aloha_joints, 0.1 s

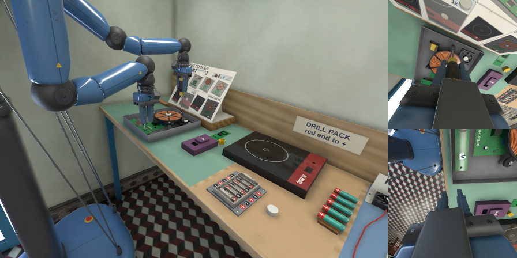R joints -16 -11 117 0 -105 -82, 348 -138 972, 0 0 -100, 99 15 0, 24. L joints -21 45 49 0 -94 33, 643 3 1044, 0 0 -100, 21 -98 0, 30. Torso joints 845. Base. Camera -3 -820 1295, 61 66 -43, 76 -65 7
[-0.361, 0.786, 0.862, -0.001, -1.645, 0.569, 0.32, -0.278, -0.200, 2.039, 0.004, -1.840, -1.438, 0.26, 0.845, 0.000, 0.000, 0.000]

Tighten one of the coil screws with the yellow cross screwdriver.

[-0.360, 0.788, 0.839, 0.001, -1.625, 0.097, 0.00, -0.276, -0.195, 2.035, 0.005, -1.841, -1.440, 0.26, 0.845, 0.000, 0.000, 0.000]
